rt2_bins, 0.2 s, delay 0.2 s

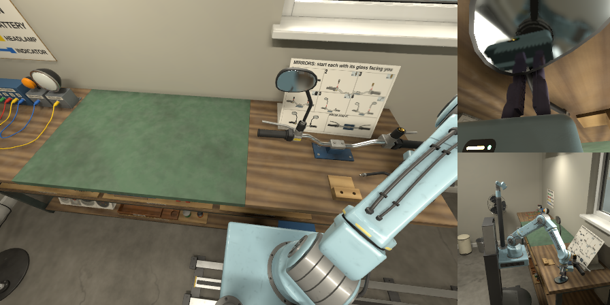R 417 -426 12, 0 0 -100, -95 30 0, 11. Base. Camera 12 193 647, 58 7 -81, 12 -99 0

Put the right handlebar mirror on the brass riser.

0 128 128 130 129 123 128 255 128 128 128
